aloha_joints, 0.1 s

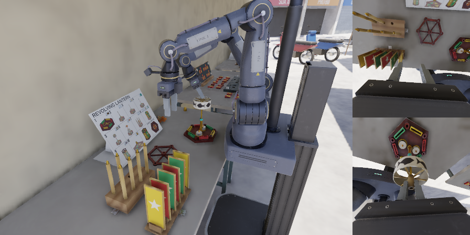R joints -17 40 21 92 -22 92 21, 351 -54 1076, -42 -23 -88, 49 -87 0, 16. L joints -76 24 -109 106 6 71 -34, 342 349 1148, 0 0 -100, -1 -100 0, 46. Torso joints 585. Base. Camera 8 988 1460, 40 -81 -43, -90 -43 -2
[-1.324, 0.414, -1.901, 1.843, 0.103, 1.241, -0.596, 0.42, -0.295, 0.705, 0.371, 1.607, -0.386, 1.614, 0.374, 0.15, 0.585, 0.000, 0.000, 0.000]

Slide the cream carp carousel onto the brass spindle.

[-1.323, 0.414, -1.899, 1.842, 0.103, 1.241, -0.595, 0.42, -0.289, 0.726, 0.362, 1.623, -0.397, 1.577, 0.375, 0.00, 0.585, 0.000, 0.000, 0.000]
